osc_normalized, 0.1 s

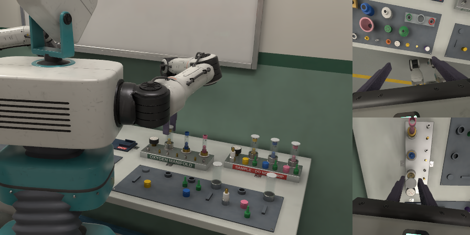R 597 -233 870, 0 0 -100, -91 42 0, 41. L 366 142 1008, 0 0 -100, 0 -100 0, 128. Base. Camera -821 -373 1435, 94 8 -34, 9 -100 3

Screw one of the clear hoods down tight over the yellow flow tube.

[0.000, 0.000, 0.000, 0.000, 0.000, 0.334, 0.36, 0.000, 0.000, 0.000, 0.000, 0.000, 0.000, -1.00, 0.000, 0.000, 0.000]
